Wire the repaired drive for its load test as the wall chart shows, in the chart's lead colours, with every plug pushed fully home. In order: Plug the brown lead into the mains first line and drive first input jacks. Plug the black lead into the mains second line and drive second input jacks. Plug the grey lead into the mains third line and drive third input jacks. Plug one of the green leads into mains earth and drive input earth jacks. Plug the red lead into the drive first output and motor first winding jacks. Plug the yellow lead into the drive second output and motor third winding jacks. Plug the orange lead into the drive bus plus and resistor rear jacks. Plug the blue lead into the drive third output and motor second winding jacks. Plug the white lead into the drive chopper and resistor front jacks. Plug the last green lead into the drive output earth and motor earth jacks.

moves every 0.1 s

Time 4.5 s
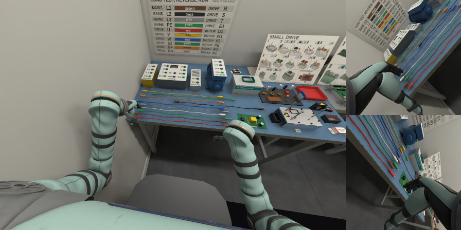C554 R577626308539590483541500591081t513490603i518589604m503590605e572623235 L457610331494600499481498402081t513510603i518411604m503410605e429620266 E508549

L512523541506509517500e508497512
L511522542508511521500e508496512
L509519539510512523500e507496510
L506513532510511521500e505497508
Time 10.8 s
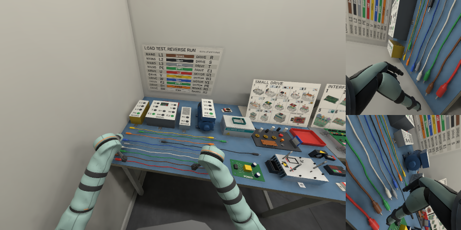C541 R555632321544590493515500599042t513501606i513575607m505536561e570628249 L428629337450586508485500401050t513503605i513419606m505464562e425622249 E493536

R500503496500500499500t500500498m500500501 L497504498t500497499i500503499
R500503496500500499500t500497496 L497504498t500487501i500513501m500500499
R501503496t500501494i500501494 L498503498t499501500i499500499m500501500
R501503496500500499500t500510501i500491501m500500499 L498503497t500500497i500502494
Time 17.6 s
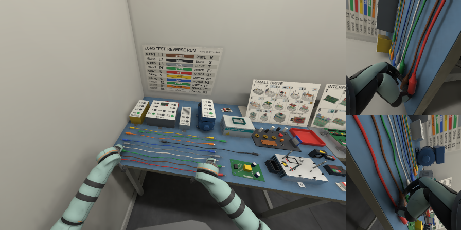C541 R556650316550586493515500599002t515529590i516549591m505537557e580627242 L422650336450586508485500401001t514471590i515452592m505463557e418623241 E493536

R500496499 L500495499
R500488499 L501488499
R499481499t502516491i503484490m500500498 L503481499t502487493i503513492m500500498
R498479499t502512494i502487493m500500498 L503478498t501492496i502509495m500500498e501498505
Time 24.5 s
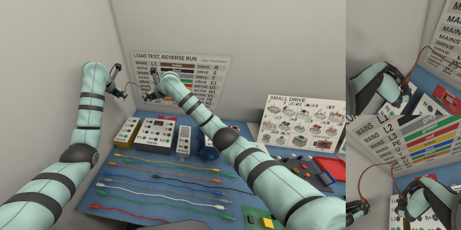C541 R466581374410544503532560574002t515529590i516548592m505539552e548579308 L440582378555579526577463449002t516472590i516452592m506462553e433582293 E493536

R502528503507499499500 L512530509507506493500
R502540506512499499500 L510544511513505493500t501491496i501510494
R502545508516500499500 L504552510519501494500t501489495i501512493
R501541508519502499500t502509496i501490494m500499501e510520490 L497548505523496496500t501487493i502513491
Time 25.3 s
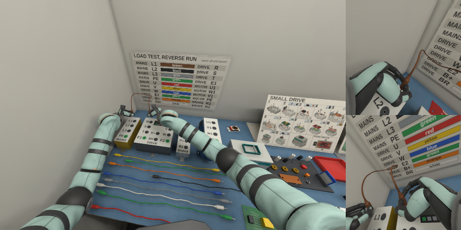C541 R467611380412542523534520592002t516529590i517548592m505538553e553598298 L442614385562549561575485435002t515472590i516452592m506462553e427611270 E493536

R500515499516500498500t503518490i503483488 L499517498516500497500
R501508499509500499500t502514493i503486491 L500509499510500498500t502483491i504516489
Rt501509496i502490494m500501499 Lt501485492i503514490
R501498499t500507497i501492495 Lt500490495i502510494
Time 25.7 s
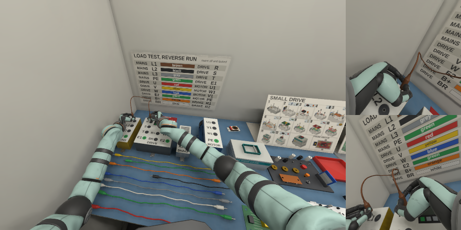C541 R467617381414539531534501594002t517529590i515548591m505538553e551602295 L441620385563534570575496434002t516472590i515452592m506462553e428614265 E493536

Lt500492496i502509495
Rt500508497
hold
hold
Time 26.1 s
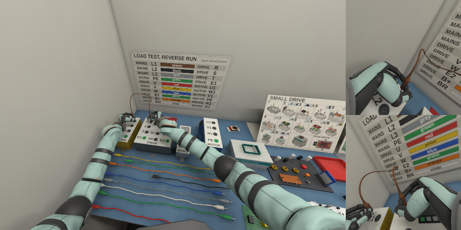C541 R467617381414539531535501594003t516528590i515548591m505539552e551602295 L441620385563534570575496434002t516472590i517452592m506462553e427614265 E493536

hold
hold
hold
hold
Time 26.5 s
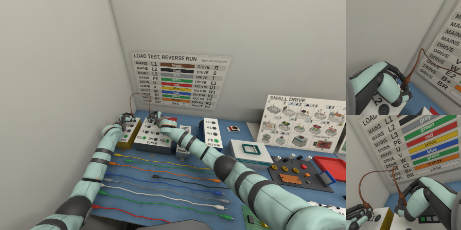C541 R467617381414539532535501594003t516528590i515548591m505539552e551602295 L441620385563534570575496434002t516472590i517452592m506462553e428614265 E493536

hold
hold
hold
hold
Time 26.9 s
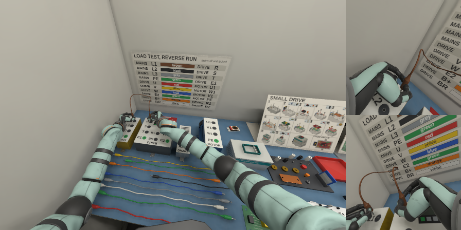C541 R467617381414539532535501594003t516528590i515548591m505539552e551602295 L441620385563534570575495434002t516472590i517452592m506462553e428614265 E493536

hold
hold
hold
R501500499503500500500 L501501499502500502500
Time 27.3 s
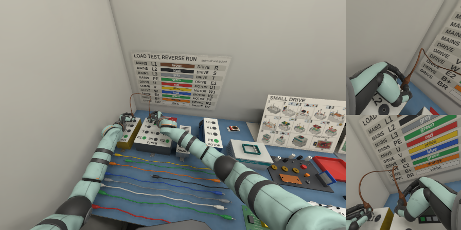C541 R467617381414539532535501594003t516528590i515548591m505539552e551602295 L441620385563534570575496434002t516472590i517452592m506462553e427614265 E493536

R501503499506500499500 L501504500504500504500
R500505499507500498500 L502506501505500505500
R500505500507500497500 L502506501505500505500
R500503499505500498500 L501504500503500503500
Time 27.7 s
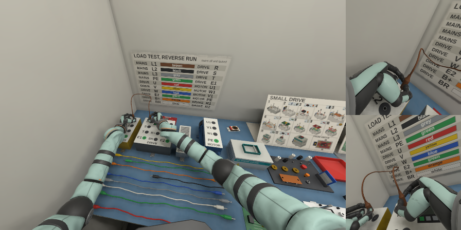C541 R467619381415539535534491593003t516528590i515548591m505539552e549604292 L441623386561533572575505434002t516472590i517452592m506462553e429614265 E493536

L501501499501500501500
L501498499
R501498499
hold
hold
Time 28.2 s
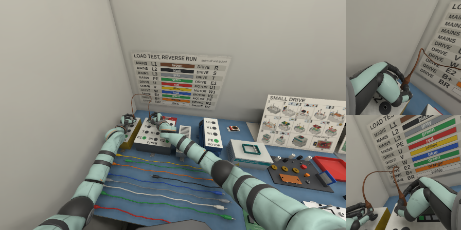C541 R466620381415538536534489593003t516528590i515548591m505539552e549605292 L442624386561533572575506434002t516472590i517452592m506462553e429614265 E493536

R501499499 L500499499498500498500
R501501499 L500500499497500497500
R501503499 L500502499498500497500
R501503499 L500503499498500498500
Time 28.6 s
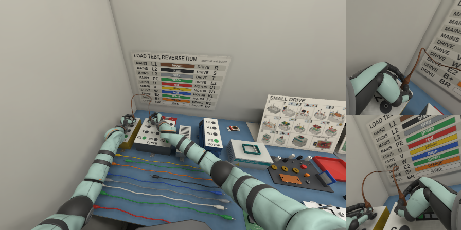C541 R467621381415538536534489593003t516528590i515548591m505539552e548605291 L441625386562533571575501434002t516472590i517452592m506462553e428614266 E493536

R501503499 L500503499
R501503499 L500503498
R501502499 L500502498
hold
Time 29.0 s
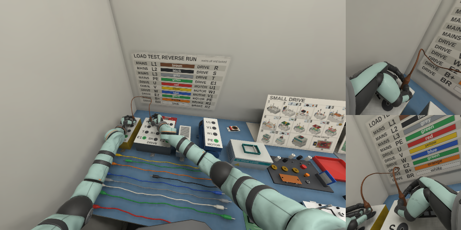C541 R467623381415538536534489593003t516528590i515549591m505539552e547605291 L441627386562534571575500434002t516472590i517452592m506462553e428614266 E493536

Rt499509496i502490495m500499501 L501500500t501489495i501511493
Rt500511495i503489494 Lt501487494i501512492
Rt500513493i503487492 Lt502485493i502514491
Rt500515492i503486491 Lt502484491i502515489
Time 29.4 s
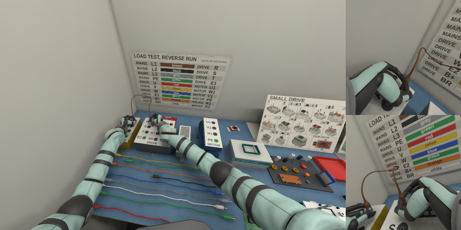C541 R467623381415538536534489593002t516529590i515548592m505538553e547605291 L441627386562534571575500434002t516472590i517452592m506462553e428614266 E493536

Rt501516491i504484489 Lt502482490i503517488
Rt501518490i504483488 Li504517487
hold
hold
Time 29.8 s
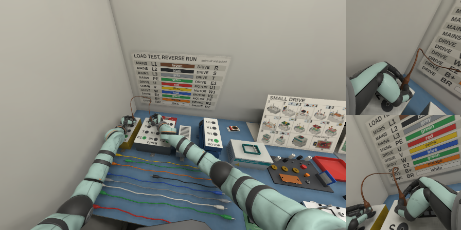C541 R467623381415538536534489593002t516529590i515548591m505538553e547605291 L441627386562534571575500434002t516472590i515452592m506462553e428614266 E493536

hold
L501499498498500503500
R501500499t501521487i505480485 L501500498496500506500t502478486i505520484
R501500499501500499500t501522486i505479484 L501500498493499508500i505521483
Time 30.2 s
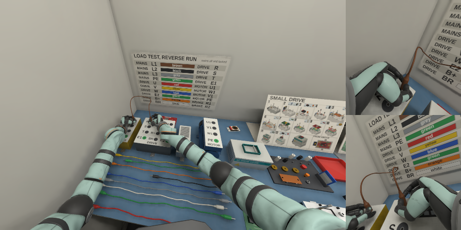C541 R467623381415539536534489593002t516529590i515548591m505538553e547605291 L441627386560540569575502434002t517471590i515452592m506462553e428614266 E493536

R501501499 L502500498491499511500t502478486e499496505
R501502499500500499500t501522485i505478483 L501500498491499512500e493494507
R501502499500501498500 L500501498492499511500
R501503499 L500504498494500508500
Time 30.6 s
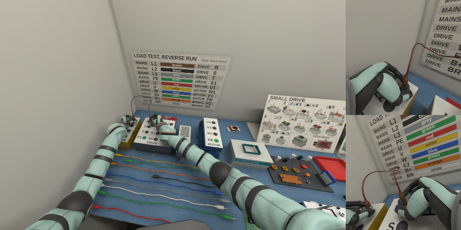C541 R466624381416540536534488593001t516529590i516548592m505538553e547605291 L441628386551557564575506434002t517471591i516452592m506462553e428612268 E493536

R502506499 L500506498497500504500
R502509500 L500510498
R502512501 L500512499
R502512501500500500500 L500513500
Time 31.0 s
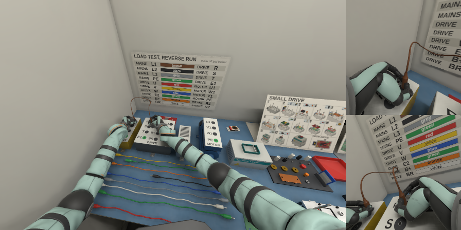C541 R466626382416539537534487593000t517530590i516549592m505538553e545606291 L441631387550559564575507434001t519470590i516452592m506462553e428612270 E493536

R502512501 L499513500
L499511500
Rt499516490i503483488 L499510500t499483490i503518488
R502503500t499506498i501493497e506501502 L500504499t499494498i501507497
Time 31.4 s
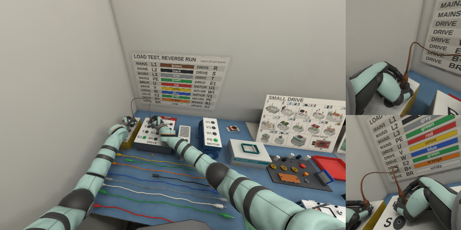C541 R466627383416540537534487593000t520531589i516549592m505538553e543605292 L441631387550559564575508434001t520470590i516451592m506462553e428611271 E493536

R502497499t499499500i500500501 L500498498498500500500t500501500i500499500
R501496499t499498500i500501500 L501497498t500502500
Rt499498500i500501500 Lt499502500i499498500
Rt499498500i500502499 Lt499502500
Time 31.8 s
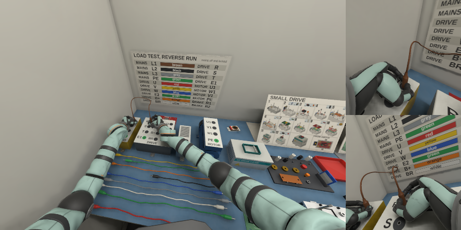C541 R467626381416540537534487593004t519527590i516551592m505538553e546605290 L441631385550560563575506434004t520473590i515449593m506462553e428612268 E493536

Rt498495501i499506499m500500501 Lt498506500i499494499m500500502
Rt497494502i499506499m500499505 Lt497506501i499494499m500501505
Rt497496501m500498506 L500498499t496503501m500502506
Rt497499500i499501500m500499506 Li500499500m500501506
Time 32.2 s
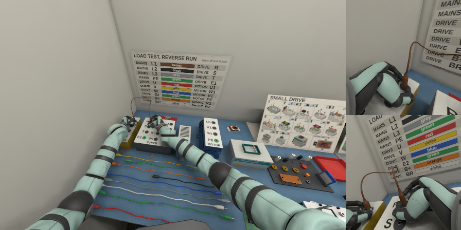C541 R467626381416540537534487593011t516522591i515556591m505536558e546605290 L441631385550560563575507434012t516478591i514443592m506464557e428612268 E493536

Rm500500505 Lm500500505
Li500501500
Lt499500500m500500502
Rm500500501 Lm500500501
Rm500500501
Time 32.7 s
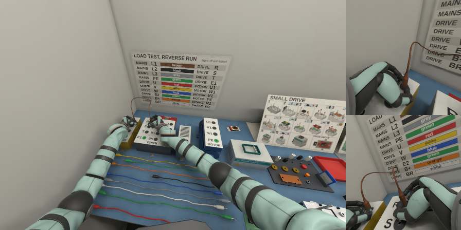C541 R467626381416540537534487593011t515523590i514556592m505536562e546605290 L441631385550560563575507434011t515477591i514444592m506464562e428612268 E493536

R503497498 L500497497m500500501
R509491491498500498500 L494491487499499501500
R516483481496500496500 L487485475498497502500
R519476471495499495500 L486479465497496502500
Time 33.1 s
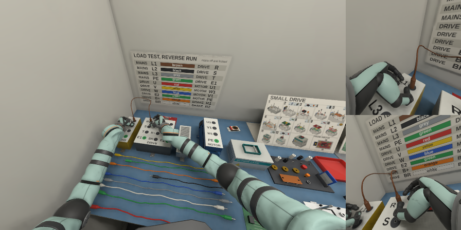C541 R471622375418545535534490593010t515523590i514556592m505536562e554607290 L437626378547562563577507436011t515477591i514444592m506464562e427615264 E493536

R520471465494499494500e535503498 L488474460497496502500e493513476
R528469467497499497500e537504494 L493467464e492508481
R537470474502499502500e540505489 L498462472501502500500
R539474482504500504500e538504487 L501463479502504499500
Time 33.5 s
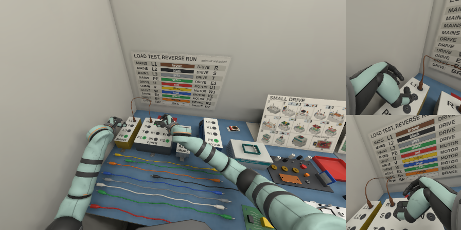C541 R483611364419548533533491594011t515523590i514556592m505536562e571610287 L434614365545563563578507437011t515477591i514444592m506464562e423619255 E493536

R534478487505500505500e532503488 L503468485502503498500
R526483490504500505500e525502490 L503475489502503498500
R519487493503500504500 L502482492502502498500
R510492497 L500490496501501499500
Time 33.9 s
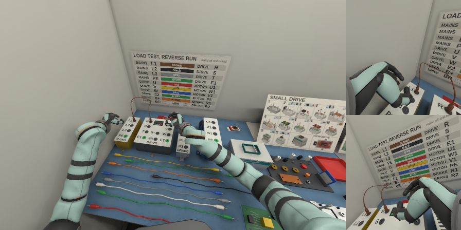C541 R494603360416541536534488593011t515523590i514556592m505536562e582610282 L435603360549560563575507435011t515477591i514444592m506464562e422619255 E493536

L500496498
R500499499
hold
hold
